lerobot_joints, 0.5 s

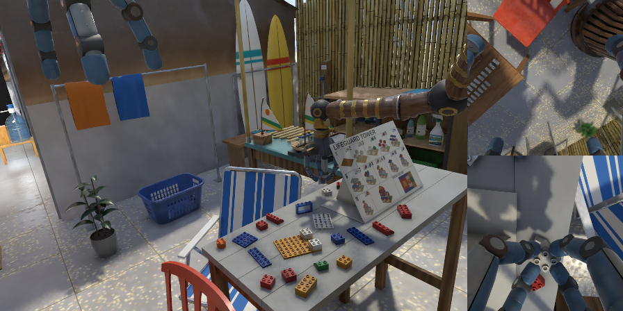R joints 61 46 -83 76 45 -85 56, 682 -438 85, 0 -1 -100, 74 -67 1, 25, tips 0 -22 178, 22 0 179, 0 23 178, -23 0 179. L joints -27 107 69 135 -116 -92 -21, 368 478 633, 0 0 -100, 0 -100 0, 195, tips 0 110 179, 110 0 179, 0 -110 179, -110 0 179. Torso joints 584. Base. Camera -65 571 642, 75 -57 -33, -63 -77 -10
{"right_j1.pos": 61.2, "right_j2.pos": 45.6, "right_j3.pos": -82.7, "right_j4.pos": 76.1, "right_j5.pos": 44.9, "right_j6.pos": -85.1, "right_j7.pos": 56.2, "right_grip.pos": 13, "right_thumb_x.pos": 0.0, "right_thumb_y.pos": -21.6, "right_thumb_z.pos": 177.6, "right_index_x.pos": 21.7, "right_index_y.pos": -0.4, "right_index_z.pos": 178.7, "right_middle_x.pos": 0.0, "right_middle_y.pos": 22.8, "right_middle_z.pos": 178.5, "right_ring_x.pos": -22.6, "right_ring_y.pos": -0.4, "right_ring_z.pos": 178.5, "left_j1.pos": -27.0, "left_j2.pos": 106.7, "left_j3.pos": 69.5, "left_j4.pos": 134.8, "left_j5.pos": -115.8, "left_j6.pos": -92.3, "left_j7.pos": -21.4, "left_grip.pos": 100, "left_thumb_x.pos": 0.0, "left_thumb_y.pos": 109.8, "left_thumb_z.pos": 178.8, "left_index_x.pos": 109.9, "left_index_y.pos": 0.0, "left_index_z.pos": 178.8, "left_middle_x.pos": 0.0, "left_middle_y.pos": -109.9, "left_middle_z.pos": 178.8, "left_ring_x.pos": -109.8, "left_ring_y.pos": 0.0, "left_ring_z.pos": 178.8, "t1.pos": 584.4, "forward.pos": 0.0, "left.pos": 0.0, "turn_left.pos": 0.0}

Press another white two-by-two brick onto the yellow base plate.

{"right_j1.pos": 54.4, "right_j2.pos": 42.7, "right_j3.pos": -85.4, "right_j4.pos": 83.0, "right_j5.pos": 42.4, "right_j6.pos": -87.6, "right_j7.pos": 62.9, "right_grip.pos": 5, "right_thumb_x.pos": 0.0, "right_thumb_y.pos": 0.2, "right_thumb_z.pos": 164.0, "right_index_x.pos": -12.2, "right_index_y.pos": 0.1, "right_index_z.pos": 155.9, "right_middle_x.pos": 0.0, "right_middle_y.pos": -9.5, "right_middle_z.pos": 156.6, "right_ring_x.pos": 10.3, "right_ring_y.pos": 0.4, "right_ring_z.pos": 156.7, "left_j1.pos": -27.1, "left_j2.pos": 106.7, "left_j3.pos": 69.5, "left_j4.pos": 135.0, "left_j5.pos": -115.8, "left_j6.pos": -92.2, "left_j7.pos": -21.5, "left_grip.pos": 100, "left_thumb_x.pos": 0.0, "left_thumb_y.pos": 109.8, "left_thumb_z.pos": 178.8, "left_index_x.pos": 109.9, "left_index_y.pos": 0.0, "left_index_z.pos": 178.8, "left_middle_x.pos": 0.0, "left_middle_y.pos": -109.9, "left_middle_z.pos": 178.8, "left_ring_x.pos": -109.9, "left_ring_y.pos": 0.0, "left_ring_z.pos": 178.8, "t1.pos": 584.9, "forward.pos": 0.2, "left.pos": 0.0, "turn_left.pos": 0.0}
